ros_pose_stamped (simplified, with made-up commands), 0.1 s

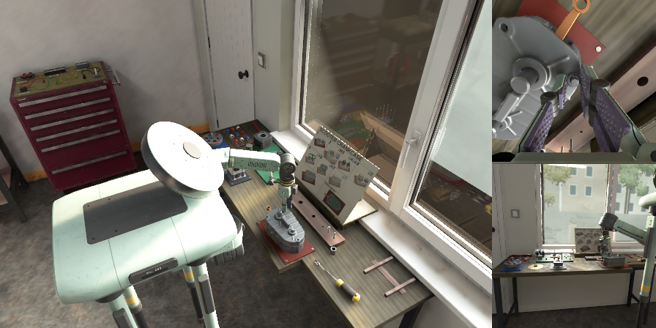R 605 210 98, 0 0 -100, 77 64 0, 18. Base. Camera -6 -764 1209, 32 73 -60, 90 -43 -4
pose: {position: {x: 0.6049, y: 0.2101, z: 0.0984}, orientation: {x: 0.425, y: 0.905, z: 0.001, w: 0.001}}
gripper: {position: 0.0176}
base: {forward: 0.0000, left: 0.0000, turn_left: 0.000}

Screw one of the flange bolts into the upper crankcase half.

pose: {position: {x: 0.6049, y: 0.2101, z: 0.0994}, orientation: {x: 0.567, y: 0.824, z: 0.000, w: 0.001}}
gripper: {position: 0.0076}
base: {forward: 0.0001, left: 0.0000, turn_left: 0.000}
